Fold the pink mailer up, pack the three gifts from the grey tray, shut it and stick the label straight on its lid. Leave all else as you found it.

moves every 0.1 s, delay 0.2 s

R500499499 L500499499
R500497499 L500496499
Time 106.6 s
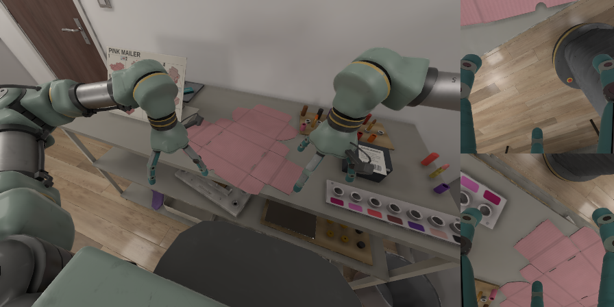C548 R557592319500600500405500532142t500418647i571541647m429541647e614529278 L463599330500600500595500467142t500582647i571459647m429459647e394551322 E519547

R500491499e499493501 L501490499e501492501
R501482498e500485500 L501482499e502484501
R501472498e500476500 L501473498e502476502
R501468498e500472500 L500468498e502472501
R500468499e499471501 L501468498e502471501
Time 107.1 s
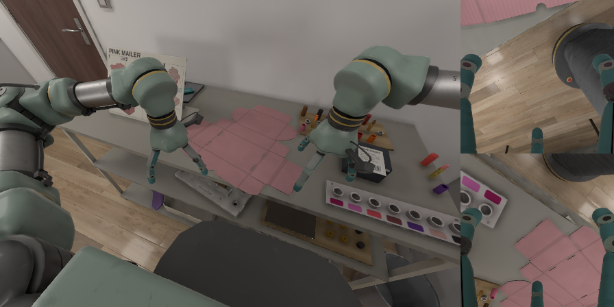C548 R557591319500600500405500532142t500418647i571541647m429541647e614529278 L463598330500600500595500467142t500582647i571459647m429459647e395551322 E519547

R500470499e499472501 L501470499e502472501
R500472499e499474501 L501472499e502473501
R500474499e500476501 L500474499e501475501
R501474498e500475501 L500473498e501475501
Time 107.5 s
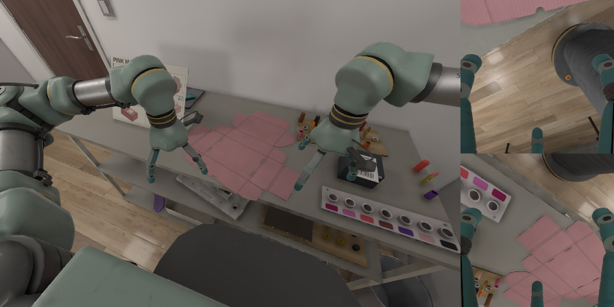C548 R557590319500600500405500532142t500418647i571541647m429541647e614527278 L463597330500600500595500467142t500582647i571459647m429459647e395549322 E519547

R500474498e500475501 L500473498e501475501
R501477498e500477501 L501477498e501476501
R500485499e500485502 L501485499e501483501
hold
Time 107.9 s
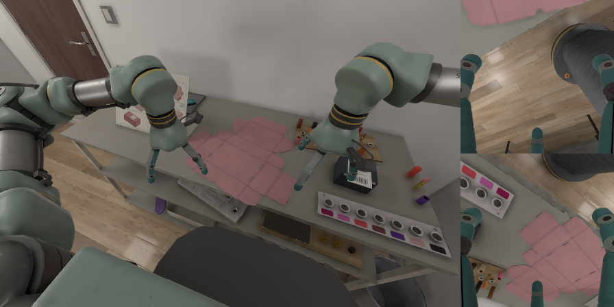C548 R557590319500600500405500532142t500418647i571541647m429541647e614528278 L463598330500600500595500467142t500582647i571459647m429459647e395551322 E519547

L500497499
hold
R501498498
hold
